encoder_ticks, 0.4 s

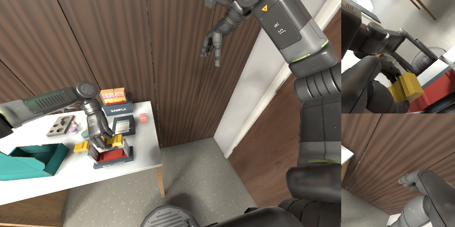R joints 108 49 -66 86 -104 98 -146, 524 -295 1283, 0 0 -100, 100 0 0, 96, tips 15 -12 123, 21 106 124, 4 106 125, -13 107 122, -28 104 102. L joints 97 35 -105 78 131 -100 -143, 426 178 1000, 0 -26 -97, 100 1 -1, 38, tips 15 -20 124, 24 -73 125, 6 -73 125, -10 -43 56, -22 -42 51. Torso joints 339. Base. Camera 80 -20 1436, 71 -18 -68, -24 -97 0
3271,2607,1301,3032,868,3159,382,96,15,-12,123,21,106,124,4,106,125,-13,107,122,-28,104,102,3147,2449,858,2932,3544,906,417,38,15,-20,124,24,-73,125,6,-73,125,-10,-43,56,-22,-42,51,339,0,0,2048

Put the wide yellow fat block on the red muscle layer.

3271,2607,1301,3032,868,3159,382,96,15,-12,123,21,106,124,4,106,125,-13,107,122,-28,104,102,3119,2455,861,2928,3529,928,401,23,17,-42,118,23,-61,122,6,-62,122,-10,-43,56,-22,-41,51,339,0,0,2048
